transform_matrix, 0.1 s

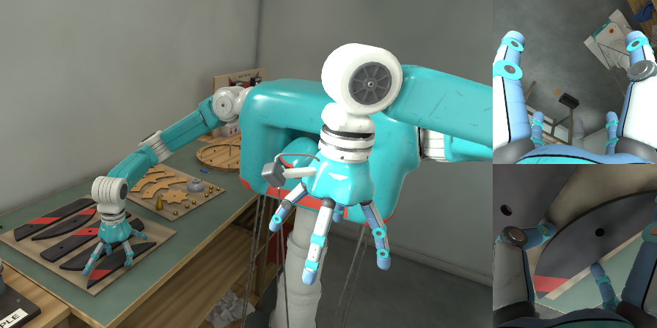R 351 -443 871, 0 0 -100, 11 99 0, 61, tips 0 -37 123, 97 0 108, 0 37 123, -97 0 108. L 484 124 1242, 0 0 -100, 0 -100 0, 126, tips 0 73 123, 73 0 123, 0 -73 123, -73 0 123. Base. Camera 857 177 1504, -83 -40 -40, -46 89 7
right matrix: -0.994 0.107 0.005 0.351 0.107 0.994 0.001 -0.443 -0.005 0.002 -1.000 0.871; gripper: 0.061; thumb: 0.000 -0.037 0.123; index: 0.097 0.000 0.108; middle: 0.000 0.037 0.123; ring: -0.097 0.000 0.108
left matrix: 1.000 0.000 -0.001 0.484 0.000 -1.000 0.000 0.124 -0.001 0.000 -1.000 1.242; gripper: 0.126; thumb: 0.000 0.073 0.123; index: 0.073 0.000 0.123; middle: 0.000 -0.073 0.123; ring: -0.073 0.000 0.123
base: 0.000 0.000 0.000

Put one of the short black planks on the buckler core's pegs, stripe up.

right matrix: -0.994 0.107 0.005 0.351 0.107 0.994 0.001 -0.442 -0.005 0.002 -1.000 0.870; gripper: 0.060; thumb: 0.000 -0.035 0.123; index: 0.096 0.000 0.108; middle: 0.000 0.035 0.123; ring: -0.096 0.000 0.108
left matrix: 1.000 0.000 0.000 0.484 0.000 -1.000 0.000 0.124 0.000 0.000 -1.000 1.242
